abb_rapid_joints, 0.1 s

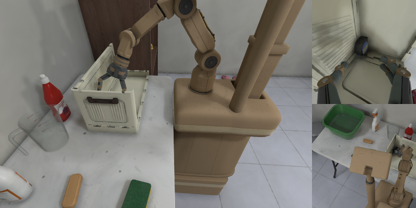R joints -11 25 101 23 35 152, 456 140 883, 39 35 -85, -91 -2 -42, 70, tips 0 -43 122, 10 41 123, -10 42 124. Torso joints 344. Camera 231 643 1266, 5 -76 -65, -100 -7 0
MoveAbsJ [-11.0,25.4,100.8,23.4,34.6,152.0], vmax, fine, tool0;
g_MoveTo 69.8;
Set_thumb [0.0,-42.7,122.3];
Set_index [9.7,41.3,123.2];
Set_middle [-9.7,41.7,123.6];
Set_torso [343.7];

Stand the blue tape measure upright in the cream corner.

MoveAbsJ [-8.7,17.5,105.4,20.3,39.4,151.1], vmax, fine, tool0;
g_MoveTo 84.4;
Set_thumb [0.0,-49.8,122.1];
Set_index [9.7,49.2,123.1];
Set_middle [-9.7,49.6,123.5];
